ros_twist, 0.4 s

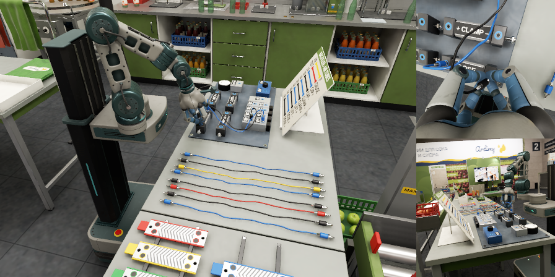R 353 -7 924, 22 21 -95, -59 -75 -30, 7, tips 0 -12 153, 13 0 155, 0 14 155, -10 0 155. Base. Camera 572 -1043 1584, -14 80 -59, 99 17 -1

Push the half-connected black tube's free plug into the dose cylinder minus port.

twist: {linear: {x: 0.000, y: -0.021, z: 0.020}, angular: {x: -0.04, y: 0.03, z: -0.07}}
gripper: {position: 0.000}
thumb: {thumb_x: 0.000, thumb_y: -0.004, thumb_z: 0.004}
index: {index_x: 0.006, index_y: 0.000, index_z: 0.006}
middle: {middle_x: 0.000, middle_y: 0.006, middle_z: 0.004}
ring: {ring_x: -0.003, ring_y: 0.000, ring_z: 0.003}
cmd_vel: {linear: {x: 0.000, y: 0.000}, angular: {z: 0.000}}
